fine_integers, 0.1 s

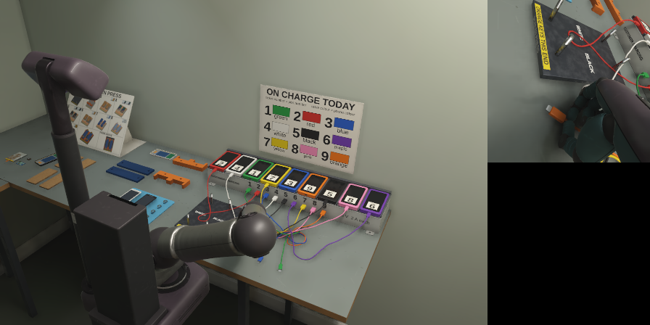R 366 -52 815, 0 0 -100, 57 82 0, 0, tips 18 40 105, 19 55 106, 6 43 67, -10 40 60, -21 39 54. Base. Camera -622 -645 1802, 76 43 -49, 49 -87 0
36552,-5225,81542,9406,29952,50,0,1846,4014,10500,1895,5486,10608,639,4347,6750,-966,3972,6005,-2090,3939,5413,0,0,0

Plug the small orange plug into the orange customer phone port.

36560,-5234,81458,9408,29952,39,0,2045,5862,9250,2296,3684,9457,639,4347,6448,-975,3986,5881,-2066,3949,5276,-2,3,4
